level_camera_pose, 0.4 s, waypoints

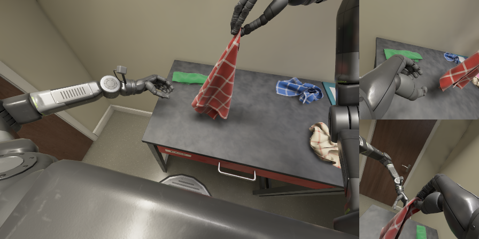R 144 172 362, -55 83 -6, -82 -53 23, 0, tips 14 38 125, 17 50 125, 4 50 127, -13 47 122, -28 49 109. L -48 431 399, 86 44 -28, -31 0 -95, 31, tips 15 -24 124, 21 -70 125, 4 -70 125, -13 -69 122, -27 -71 109. Base. Head 14 58. Camera 1410, 0 86 52, 100 0 0
R536543341445583494418447523000t500500500i500500500m500500500r500500500l500500500 L488608350586544472469500405031t500500500i500500500m500500500r500500500l500500500 B500500500 E500500

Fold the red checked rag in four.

Rt504523491i502487495m501491495r500501500l500501500 L495606344591538486484501401029t500499500i500499500m500498501r500501500l500501500
